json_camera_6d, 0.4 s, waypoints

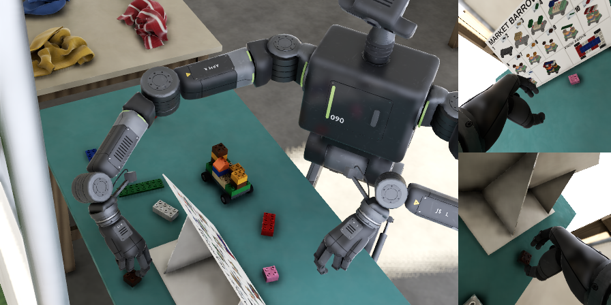R -231 262 1551, -9 72 69, 77 48 -41, 45, tips 15 17 124, 24 77 125, 7 77 125, -10 40 66, -22 39 59. L 237 248 1491, -8 72 69, 82 -35 46, 45, tips 15 -17 124, 24 -77 126, 6 -76 126, -10 -40 66, -22 -40 59. Base. Camera 1341, 8 -72 -69
{"right": {"position": [-0.231, 0.262, 1.551], "rotation": [0.627, -0.496, 0.600, 0.774, 0.483, -0.410], "gripper": 0.045, "thumb": [0.015, 0.017, 0.124], "index": [0.024, 0.077, 0.125], "middle": [0.007, 0.077, 0.125], "ring": [-0.010, 0.040, 0.066], "little": [-0.022, 0.039, 0.059]}, "left": {"position": [0.237, 0.248, 1.491], "rotation": [-0.566, -0.600, 0.566, 0.821, -0.346, 0.455], "gripper": 0.045, "thumb": [0.015, -0.017, 0.124], "index": [0.024, -0.077, 0.126], "middle": [0.006, -0.076, 0.126], "ring": [-0.010, -0.040, 0.066], "little": [-0.022, -0.040, 0.059]}, "base": [0.000, 0.000, 0.000]}

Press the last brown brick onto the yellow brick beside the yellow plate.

{"right": {"position": [-0.230, 0.265, 1.549], "rotation": [0.629, -0.501, 0.595, 0.773, 0.484, -0.409], "gripper": 0.045, "thumb": [0.015, 0.017, 0.124], "index": [0.024, 0.077, 0.125], "middle": [0.007, 0.077, 0.125], "ring": [-0.010, 0.041, 0.066], "little": [-0.021, 0.040, 0.059]}, "left": {"position": [0.237, 0.252, 1.490], "rotation": [-0.572, -0.603, 0.556, 0.816, -0.350, 0.460], "gripper": 0.045, "thumb": [0.015, -0.017, 0.125], "index": [0.024, -0.077, 0.126], "middle": [0.006, -0.077, 0.126], "ring": [-0.010, -0.040, 0.065], "little": [-0.021, -0.039, 0.059]}, "base": [0.000, 0.000, 0.000]}
